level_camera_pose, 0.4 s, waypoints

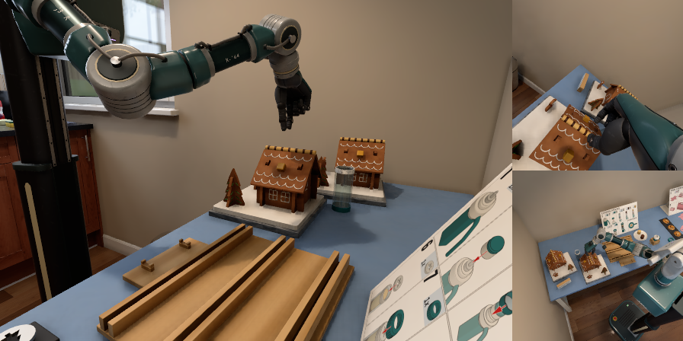R 81 70 741, 2 100 -1, 44 0 90, 12, tips 15 28 125, 15 65 126, 7 44 74, -10 40 66, -22 39 60. Base. Camera 308, 0 25 97, 100 -2 0
R520517435502600499544500590012t500500500i500500500m500500500r500500500l500500500 B500500500

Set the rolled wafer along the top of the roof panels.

R505503433501600500544500590011i500499500
